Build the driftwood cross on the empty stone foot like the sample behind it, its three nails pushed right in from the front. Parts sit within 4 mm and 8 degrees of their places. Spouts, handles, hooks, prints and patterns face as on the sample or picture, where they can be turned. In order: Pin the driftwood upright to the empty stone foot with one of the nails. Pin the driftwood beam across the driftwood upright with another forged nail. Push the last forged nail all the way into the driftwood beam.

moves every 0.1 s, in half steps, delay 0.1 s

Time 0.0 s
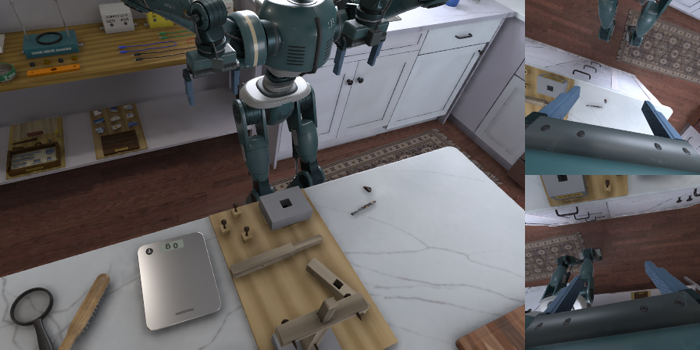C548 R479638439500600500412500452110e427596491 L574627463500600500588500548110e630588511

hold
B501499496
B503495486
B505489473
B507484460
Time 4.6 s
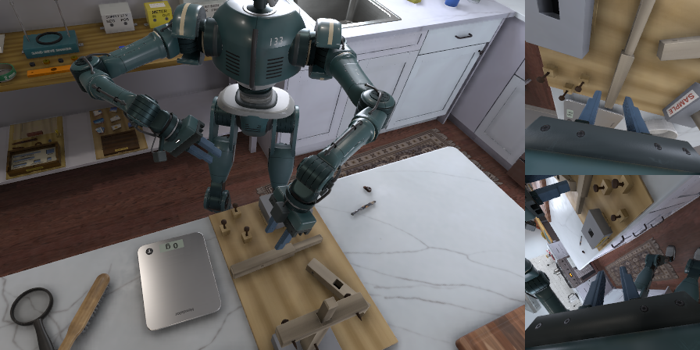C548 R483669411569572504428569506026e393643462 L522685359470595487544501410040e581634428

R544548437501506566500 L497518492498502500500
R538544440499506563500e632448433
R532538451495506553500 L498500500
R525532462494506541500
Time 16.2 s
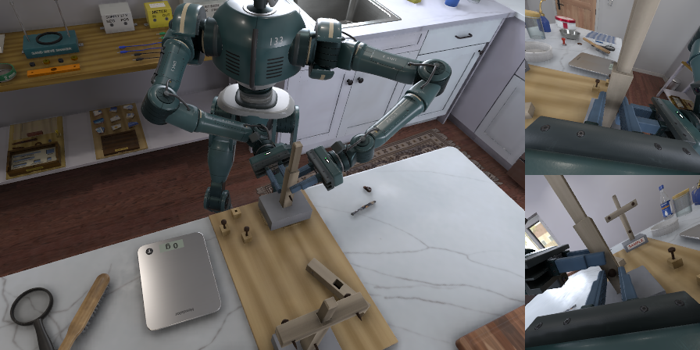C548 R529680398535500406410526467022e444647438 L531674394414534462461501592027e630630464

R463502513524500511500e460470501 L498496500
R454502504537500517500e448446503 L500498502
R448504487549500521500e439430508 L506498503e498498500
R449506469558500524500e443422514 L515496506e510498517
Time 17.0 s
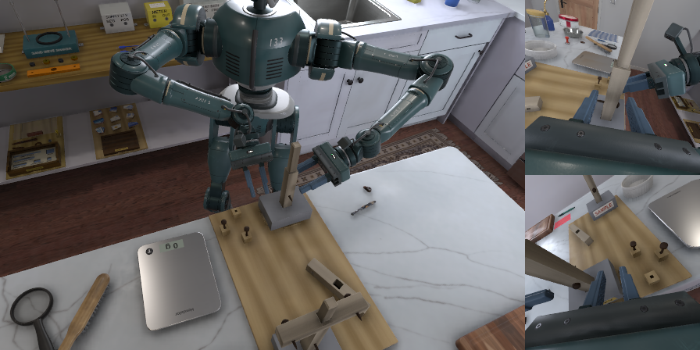C548 R512681391525564427403518482026e427625441 L537672396415535461458501591050e633628470

R479508438553500521500 L548510481508484483500e507484519
R480506446547500520500 L547518473510482483500e496474503
R480506454541500519500 L544516466509478481500e491464493
R481508462534500515500 L549518457511474478500e488462489
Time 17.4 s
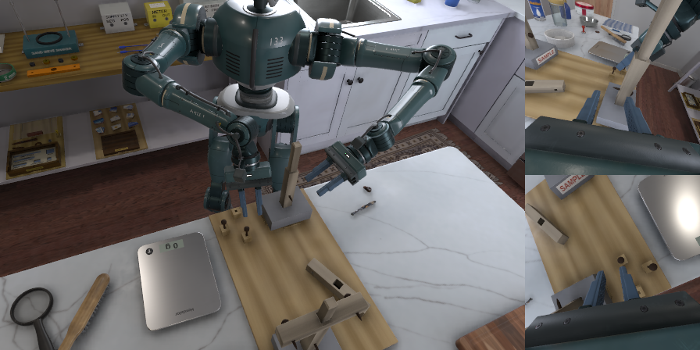C548 R507683377513591460401508488026e437625439 L549674393425547454448501586044e634623474

R486508472526500511500 L553520446511468476500e483468480
R492506485513500506500 L554520438511464476500e480472472
R495504495 L553516432509460477500e470466462
L550514424507456477500e465472452
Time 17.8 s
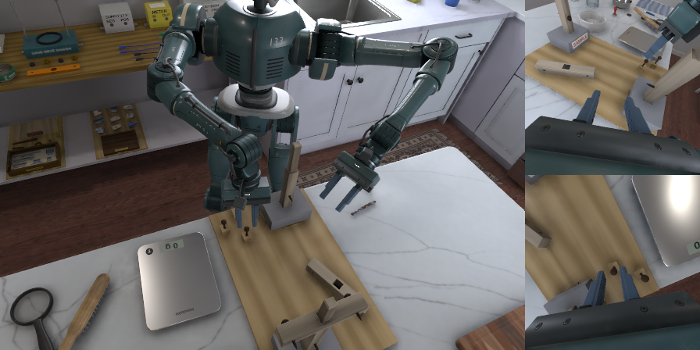C548 R504684371506598480401503488026e450628437 L560678382445562443431505572044e631617470

L548512421505454479500e465488448
L546512409503446481500e457506435
L541510401502438484500e447522424
L529508401501430490500e436538416
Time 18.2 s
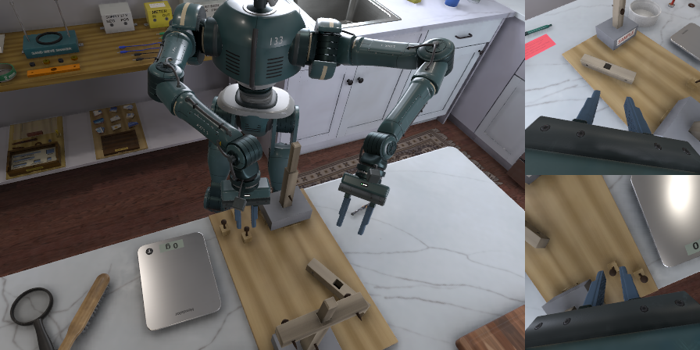C548 R504684371505598480401503489026e450628437 L570680364478571433412515545044e623614458

L517510407499424496500e417536412
L505514419498420502500e395524413
L491514433497418508500
L477516453498418514500
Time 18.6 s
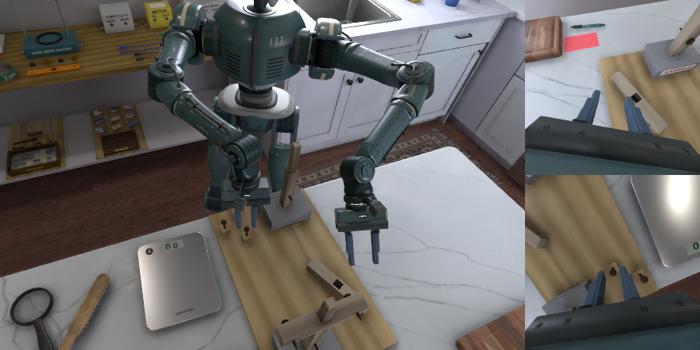C548 R504684371505598480401503489026e450628437 L574683343519572433402518491044e605620440

L466520470498422518500
L466522485499434520500
L467522492498448518500
L480518499498466512500
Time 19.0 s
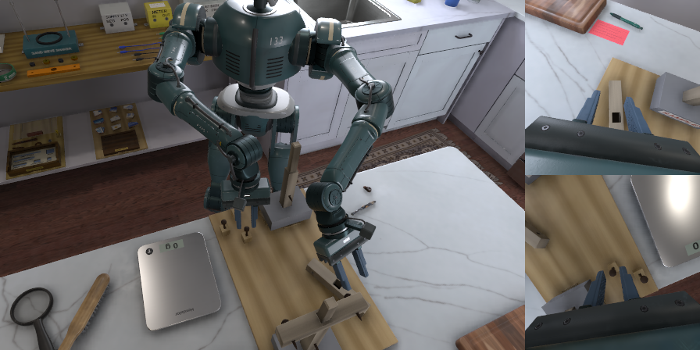C548 R504684371505598480401503489026e450628437 L568687336544575451421506439044e578628428

L488514502499484506500
L496508501
L498504500500500502500
hold
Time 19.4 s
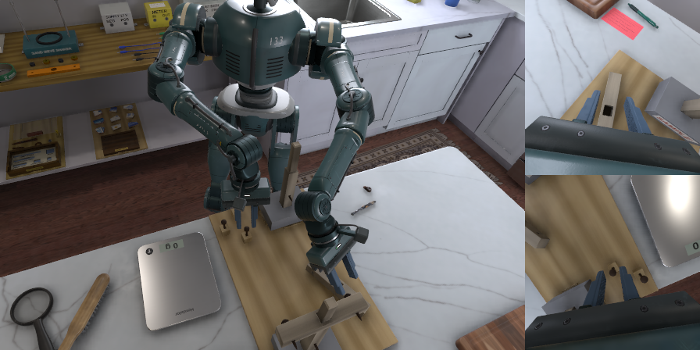C548 R504684371505598480401503489026e450628437 L565690336547578458432501427044e570632426

L502500500500500500500
hold
L500500500
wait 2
R500506502502500500500 L500506502
R503514504 L498514502500502500500
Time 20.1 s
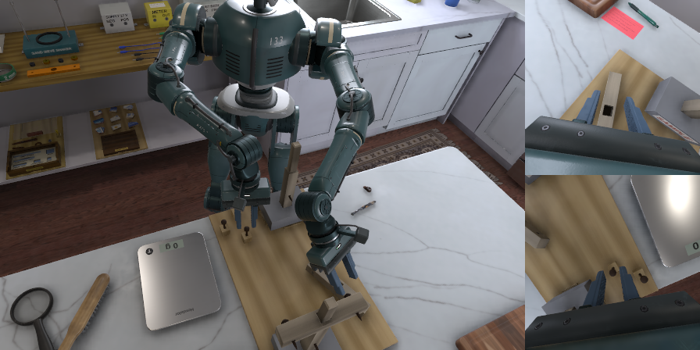C548 R504684371505598480401503489026e450628437 L565690336546578458432500427044e570632426

R503522504502498502500 L498524502
R502524502 L497532505502502500500
R500518502 L496534503
R500512500 L500532500
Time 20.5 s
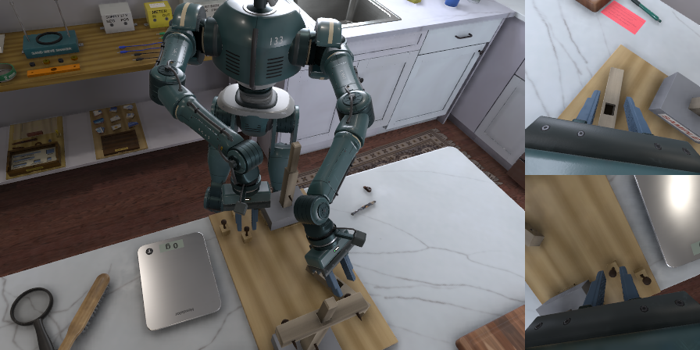C548 R504688372505598481401502488026e451631437 L564695336546578458431501427044e570634426

L500524500
R500502500500500500483 L500516500500502502478
hold
L500502500500500500500
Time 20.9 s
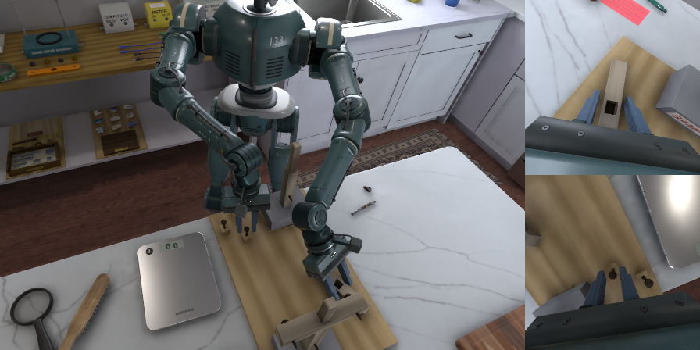C548 R505690372505598481401502488020e451631437 L564700336545578457431501428042e569638426

hold
hold
R500500500500500500495
R500498500 L500498500500500500490
R500492502 L500492500500500500490
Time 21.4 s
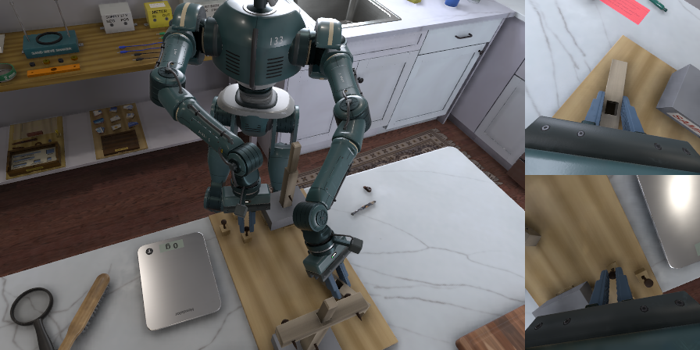C548 R504690372505598481401502488013e451631437 L564701336545579458431501428028e569638426

R500482502 L498480502500502500490
R499470504498500500500 L495460509500508500500
R497458506494500497500 L490442516500518500500
R494454513483500492500 L480430529500534500500
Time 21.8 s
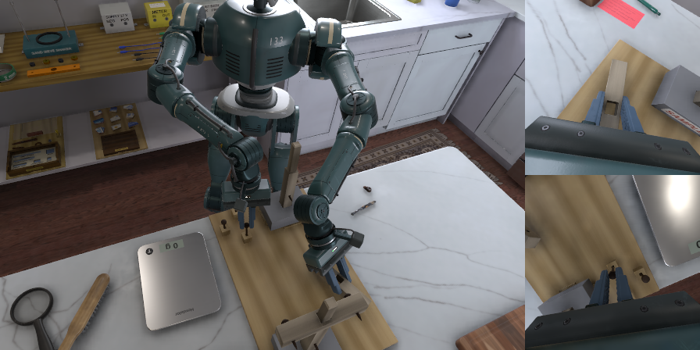C548 R504685373505598480401502488013e450629437 L563694338543579455427501431028e573634427

R489456522470500488500 L471424540500548500500
R490460532459500483500e402464522 L466422547500556500500e584434535
R493466539453500480500 L464424547502556500500
R500466546448498477500 L462422548502558500500
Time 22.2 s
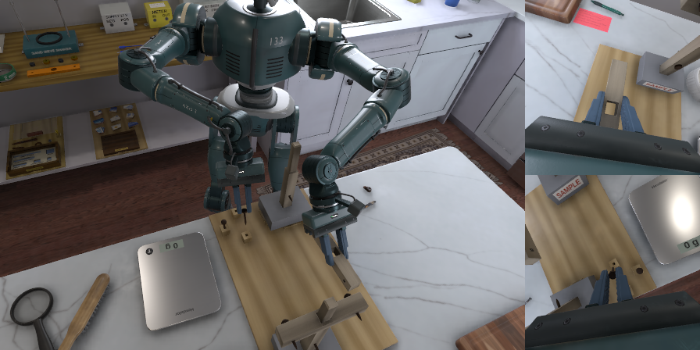C548 R502676378514588455401509487013e433622440 L557677346524578442407501462028e590620432

R509464551446498475500 L458416550502560502500
R514462555444498475500 L459412552502562502500
R518460556440500476500 L459412554502562500500
R520456556440500474500 L457416556502562500500
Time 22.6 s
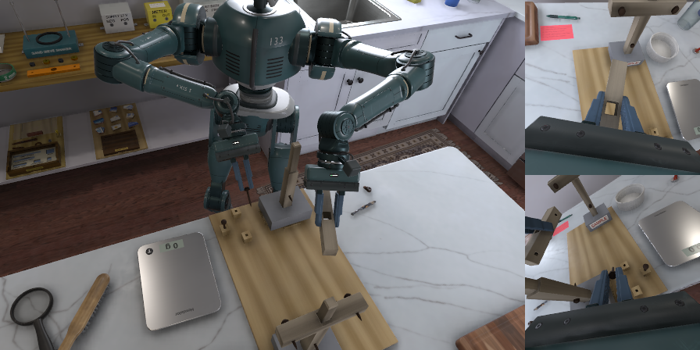C548 R503668389527557423404519480013e417622445 L548658358496579439400501507028e604612442

R520452556440500474500e497552496 L456418561500564502500e533482534
R516454554442500476500e513550492 L455422567500566502500
R516456554444500475500e520550487 L454424573502570500500
R510462545453500480500 L455434581502572500500
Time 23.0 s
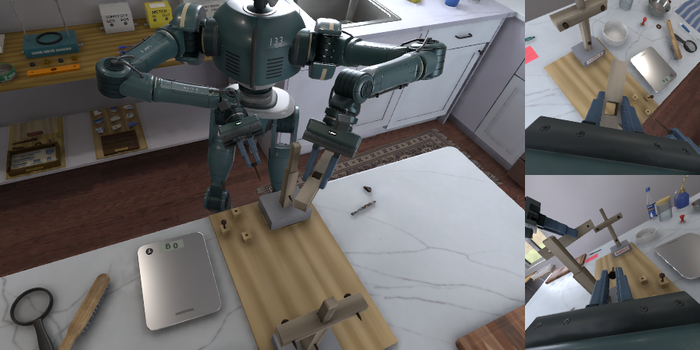C548 R507658401534512407408525470013e416632445 L538640372468579448415501553028e612608449

R506472529466500487500 L455446587502572502500
R504484514479500491500 L463464580502564502500
L471484565502550500500
R502500498498502500500 L481498541502532500500
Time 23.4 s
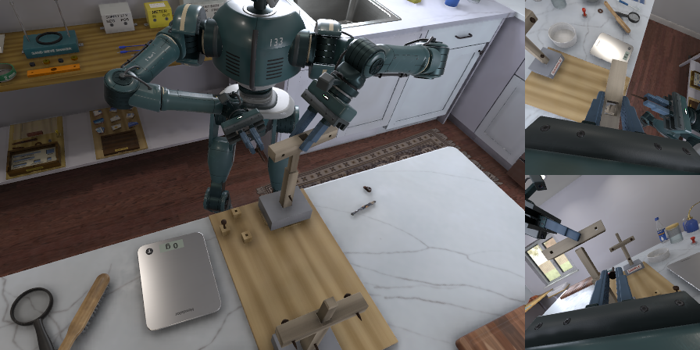C548 R508652407534488407411527464013e419640443 L530630390447579470452501587028e615610451

L493504519500516500500
L497502508
hold
hold
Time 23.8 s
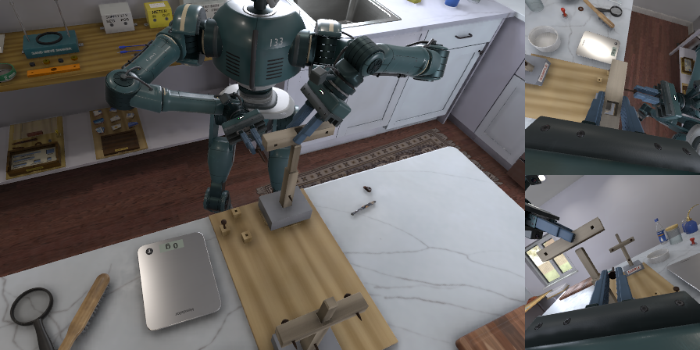C548 R509652407534487407410526464013e419640443 L528631394444579476462501592028e615611451

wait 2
L499502496500500502500
R500500498 L497506494
R499500494 L497512494498500502500
R499500494 L497518494
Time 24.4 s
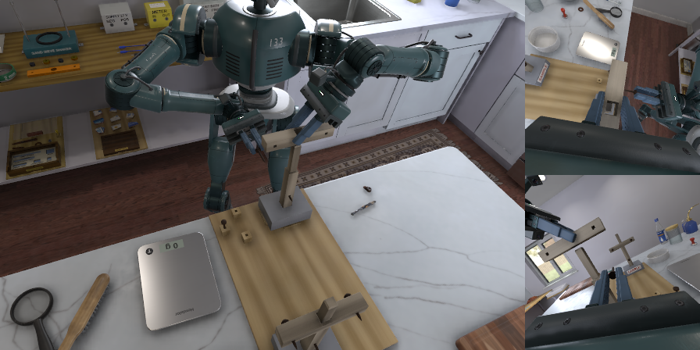C548 R509652406534488407410526464013e419640443 L528631393443579476462500592028e615611451

R499502494498502500500 L499530496498498500500
R499502494 L500542498e510512503
R499502496 L500552500e510514503
L500560500e510518503
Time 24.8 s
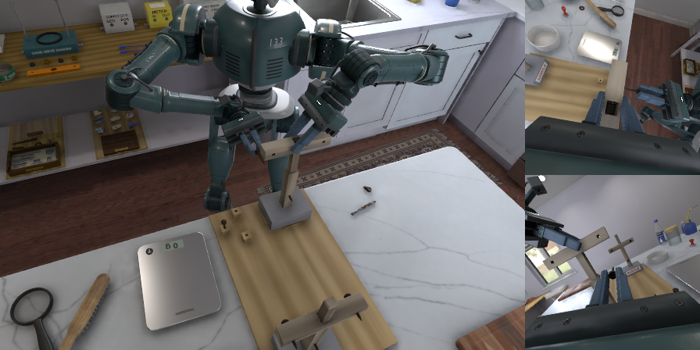C548 R508653405533487406410526465013e420640443 L527638393443578475461502592028e616614451

L500560500
L500556500
L500546500
L498532500
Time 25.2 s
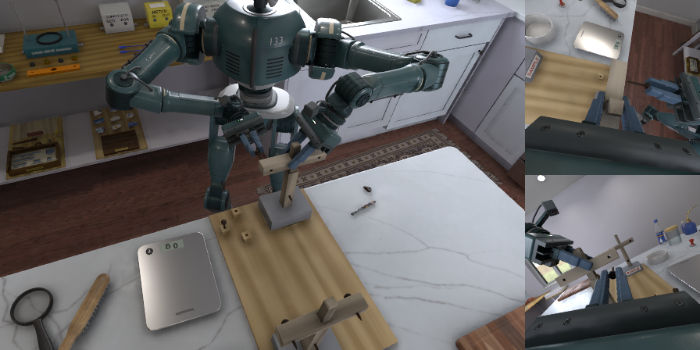C548 R508653405533487406410526465013e419640443 L527651393443578475461501592028e618618451

L500518500502500500500
L500510500
R500500498
hold
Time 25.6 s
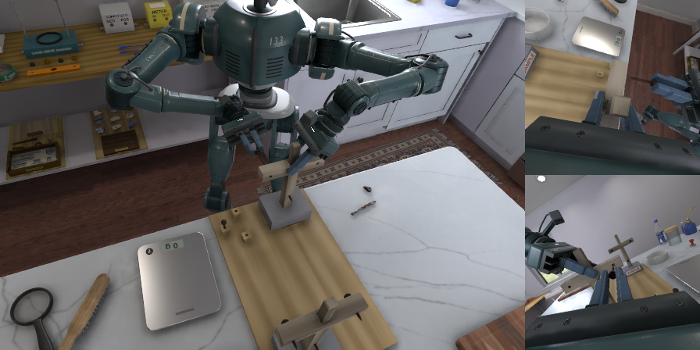C548 R508653405533487406410526465013e419640443 L527655393443578475461501592028e619620451

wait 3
R501500496
R503500490
R504500485
R505500481 L498510500
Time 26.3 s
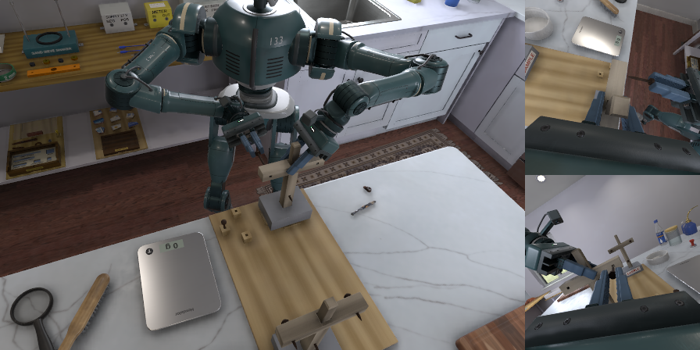C548 R509653403533487406410526465013e420640443 L527655393443578475461501592028e619620451

R509500477e510494497
R510500472e512494496 L498510502502502500500
R512500470e512498496
R512500468e512500496
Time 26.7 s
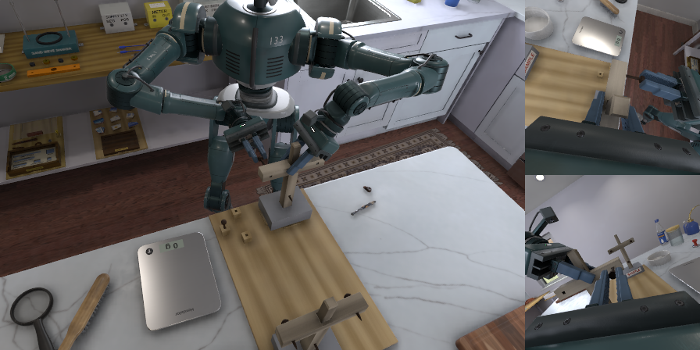C548 R511652398533487406410526465013e421639443 L527655393443578475461501592028e619620451

R512500468e514498496
R512500468e511496494 L497510505502504500500
R509500475e510498497 L495510507502506500500e498508498
R506500483 L493512507
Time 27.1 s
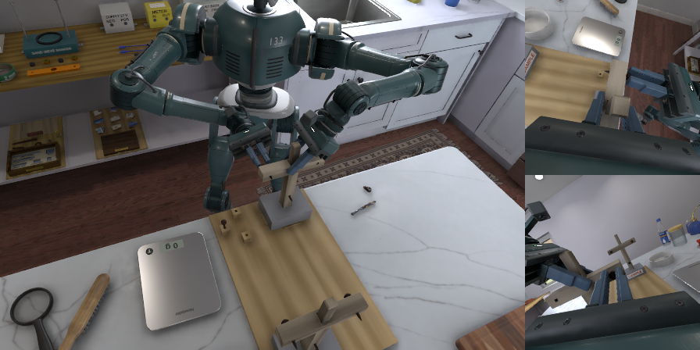C548 R513653393533486407410526465013e423639442 L527655393443578475461501592028e619620451

hold
L495512509
R501500496 L497510505502504500500
R499502496500502500510 L496510503
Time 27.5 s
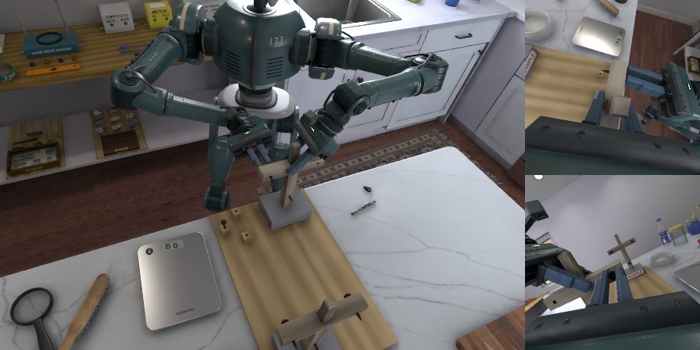C548 R513652392533487407410526465013e424639442 L527655393443578475461501592028e619620451

R500502498500500500508
L496510503502502500500
R506500499
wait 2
R503500504
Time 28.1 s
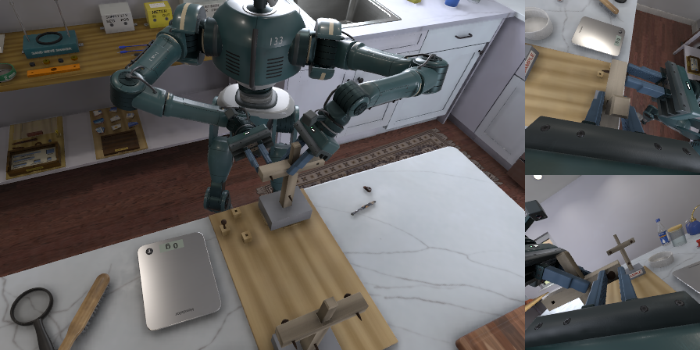C548 R513653392532487406410526465021e423639442 L527655393443578475461501592028e619620451

R501502508
R492506515504500501500
R484512518510500503505
R476524513523500507500e475482509
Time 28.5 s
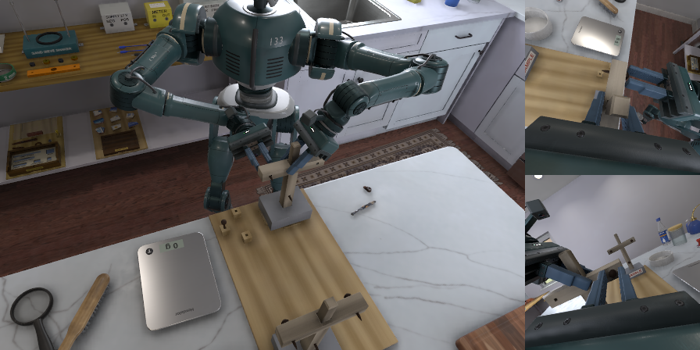C548 R513653394533488406410526465021e423639442 L527655393443578475462501592028e618620451

R467536509538498513500e462466515
R462544499551498519500e454454520 Le498500498
R458550488560498522500e459446524
R461550479562496524500e471436522
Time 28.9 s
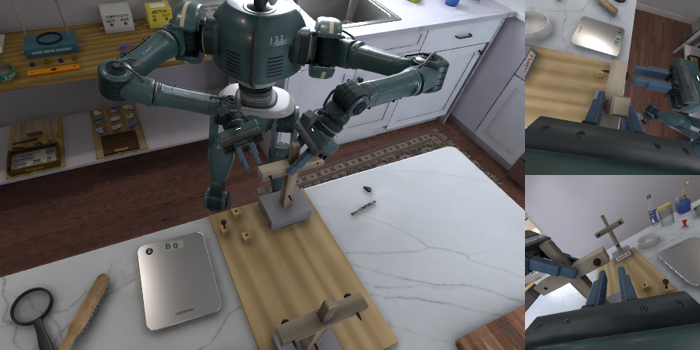C548 R506660396533517407408526471022e415633445 L527655393443579475462501592028e618619451

R464548471564498524500
R465544464564500524500e505452505
R469542462564498522500e518476496
R470538460564498522500e534486485
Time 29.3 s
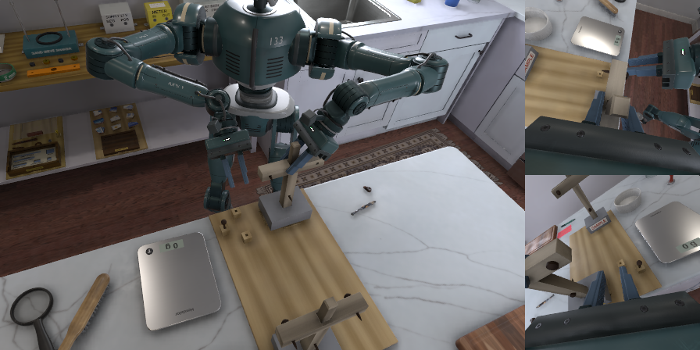C548 R497670390528562427404521481026e412620448 L527655393443579475462501592028e618619451

R474536459564498524500
R479534465560496522500
R480532468555496519500
R482530472547498518500
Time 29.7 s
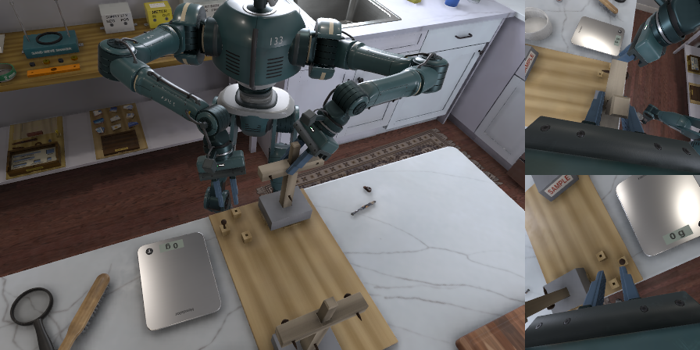C548 R492678381516592465402512487026e422620444 L527655393443578475462501592028e618619451

R485526476540498515500
R490520485528500510500
R495516493513500506500
R495508495505500503500
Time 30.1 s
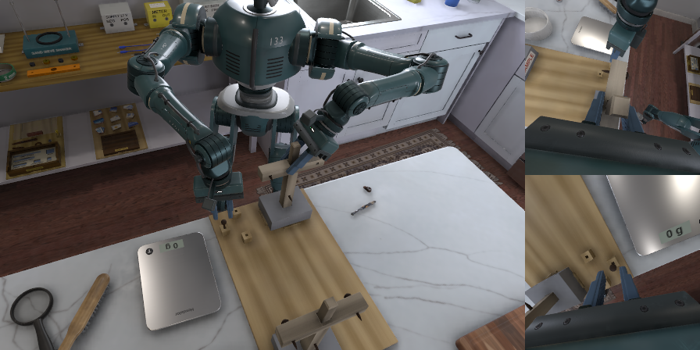C548 R489683377507600496401507488026e439626438 L527655393443578475462501592028e618619451

hold
hold
hold
hold
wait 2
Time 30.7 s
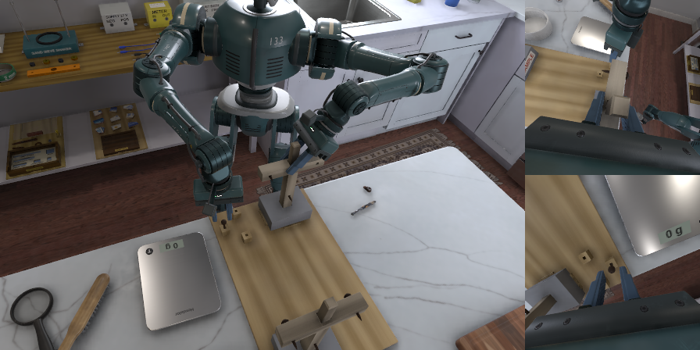C548 R489684376506600498401505488026e441627438 L527655393443578475462501592028e618619451

R500502498
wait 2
R502506500
R502514502
R502522502500500502500
R502526502
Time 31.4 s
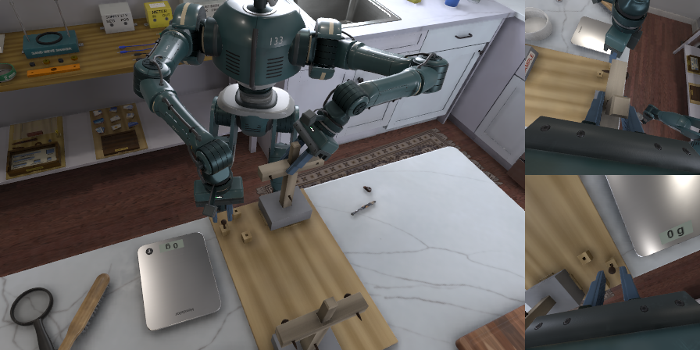C548 R489686377506600498401505488026e441627438 L527655393443578475462501592028e618619451

R502522502
R502514502500498500482
R502506500
hold
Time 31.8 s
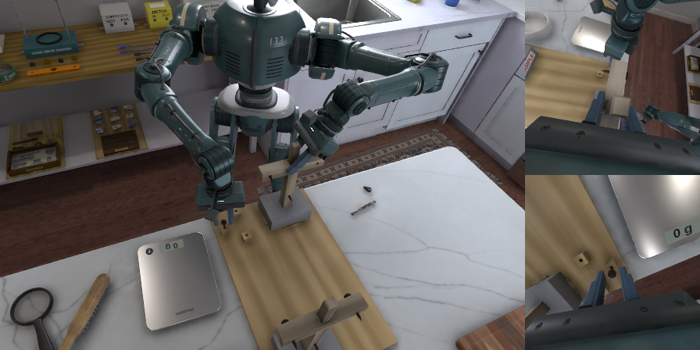C548 R489690377505600498401504488025e442630438 L527655393443578475462501592028e618619451

hold
hold
hold
R500500498502500500494
R500494498
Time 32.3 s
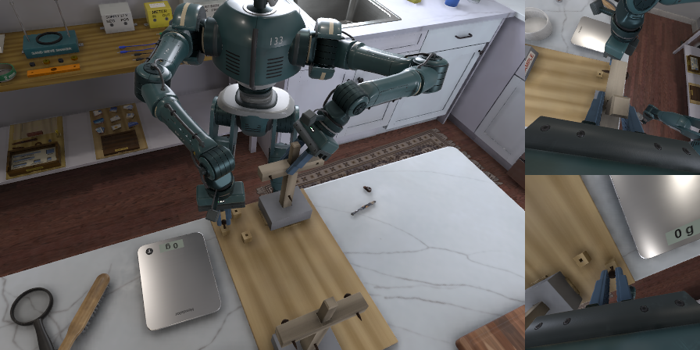C548 R490690377505600498401504488012e442630438 L527655393443578475462501592028e618619451

R500484500500500500500
R498470502496500501500
R499458506494502499500e475466509
R507448519483502492500
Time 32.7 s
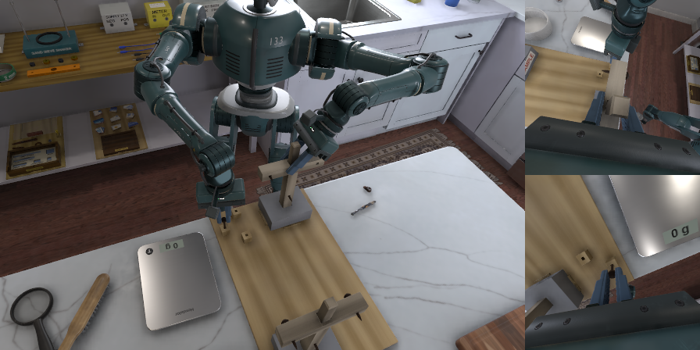C548 R489687377505600497401504488012e441628438 L527655393443578475462501592028e618619451

R515446534472500488500
R523452547464500485500
R530458554457500482500
R541464563453500480500
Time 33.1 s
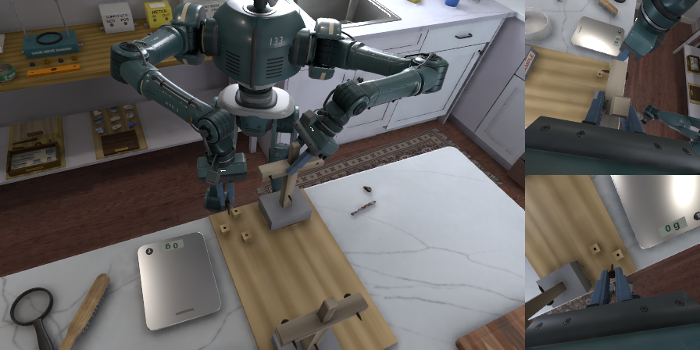C548 R492675384512596476401509487012e426618443 L527655393443578475462501592028e618619451

R554466571449500479500
R565470576446500477500
R570474571446500477500
R580472566444500475500e550504479
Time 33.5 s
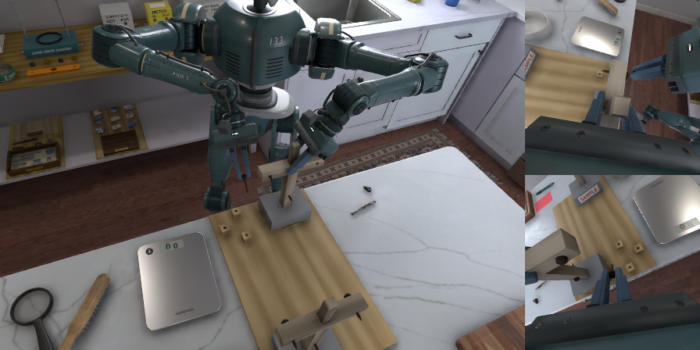C548 R503668399525577441403518483012e418612448 L527655393443578475462501592028e618619451

R585470559442500476500e580516467
R590466552442500476500e606526463
R593462544442502476500e625530467
R585462533446502477500e622528479
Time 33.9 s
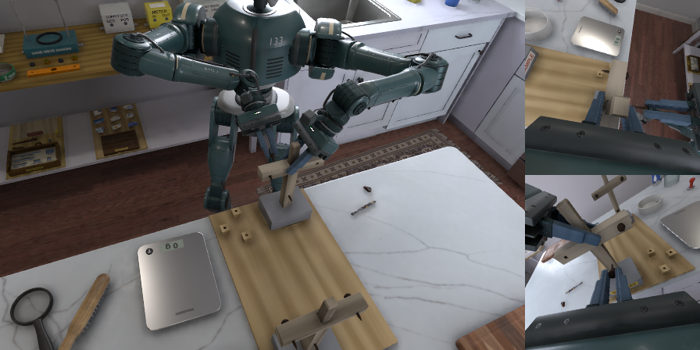C548 R521661412535539415407525473012e434615441 L527655393443578475462501592028e618619451

R571466520457500482500e602520494
R550476509470500488500
R526486498485500494500
R511494494494500497500
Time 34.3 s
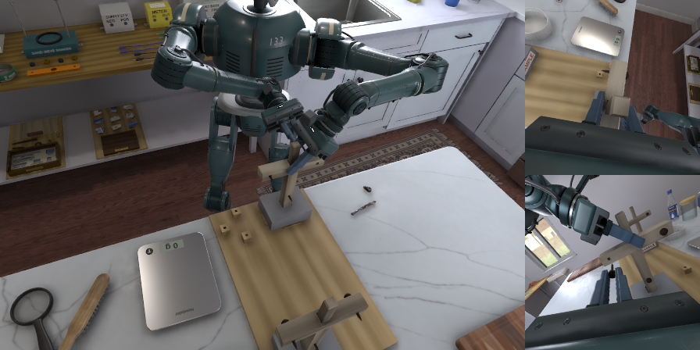C548 R537654418537504407410527465012e456619439 L527655393443578475462501592028e618619451

hold
hold
hold
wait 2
R499502496
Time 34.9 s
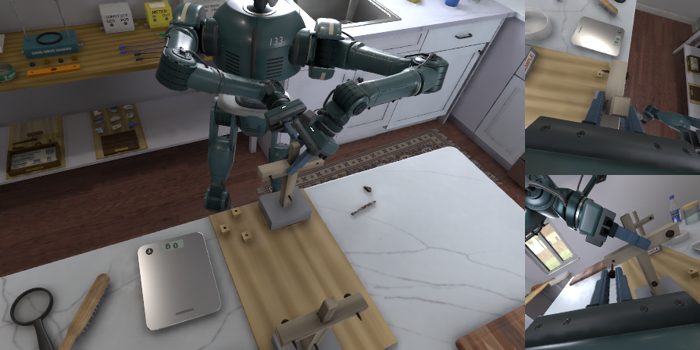C548 R539653417537501407411527464012e457620439 L527655393443578475462501592028e618619451

R501502490498502500500 L500510500
R502502484498502498500 L500510500502498500500
R503502479498502498500
R507500475
